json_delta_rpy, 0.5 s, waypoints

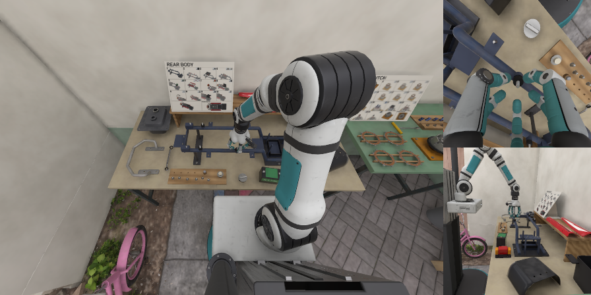R 479 93 203, 3 -2 -100, 24 97 -1, 46, tips 0 -31 147, 29 -10 147, 18 25 147, -19 25 146, -29 -9 147. Base. Head 0 57. Camera 11 187 906, 54 0 -84, 0 -100 0

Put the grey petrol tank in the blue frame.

{"arm": {"position": {"x": 50.5, "y": 97.4, "z": 19.1}, "rotation": {"roll": -0.5, "pitch": 1.5, "yaw": 31.9}, "thumb": {"thumb_x": 0.0, "thumb_y": -0.1, "thumb_z": 0.0}, "index": {"index_x": -0.7, "index_y": 0.4, "index_z": -0.5}, "middle": {"middle_x": 0.3, "middle_y": 0.9, "middle_z": -0.8}, "ring": {"ring_x": 0.0, "ring_y": 0.2, "ring_z": 0.0}, "little": {"little_x": 0.5, "little_y": -0.2, "little_z": -0.8}}, "base": {"forward": -0.1, "left": 0.1, "turn_left": 0.0}}
